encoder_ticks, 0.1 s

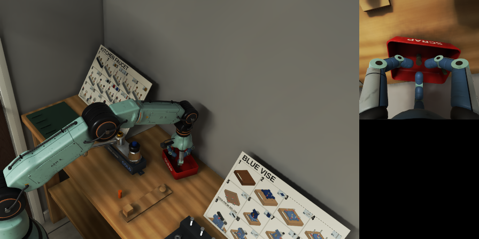R joints 13 47 52 2 72 -62, 623 -148 55, 0 0 -100, 67 75 0, 26, tips 0 -21 132, 18 11 133, -18 11 133. Torso joints 254. Base. Camera -189 -810 1125, 59 50 -63, 71 -70 11
2199,2582,2644,2072,2869,1344,26,0,-21,132,18,11,133,-18,11,133,254,0,0,2048

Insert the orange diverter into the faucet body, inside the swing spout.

2203,2517,2715,2072,2864,1340,27,0,-21,132,18,11,133,-19,11,133,254,0,0,2048
